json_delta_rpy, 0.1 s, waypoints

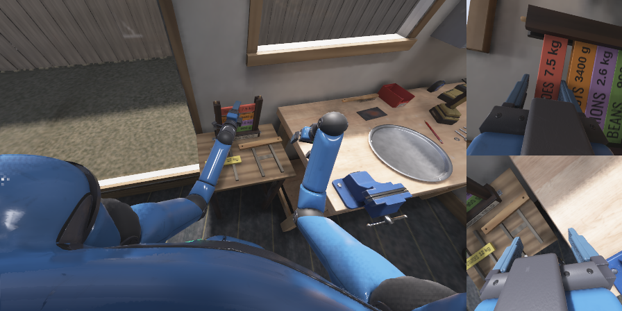R 600 -192 225, 43 2 -90, 1 -100 -2, 94. L 764 148 218, 100 -5 0, 0 0 -100, 60. Camera 100 16 763, 55 13 -83, 23 -97 0

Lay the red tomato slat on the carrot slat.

{"right": {"position": {"x": -0.1, "y": 0.0, "z": 0.3}}, "left": {"position": {"x": 2.2, "y": 0.8, "z": 0.1}, "rotation": {"roll": -2.6, "pitch": 6.2, "yaw": 3.5}}}
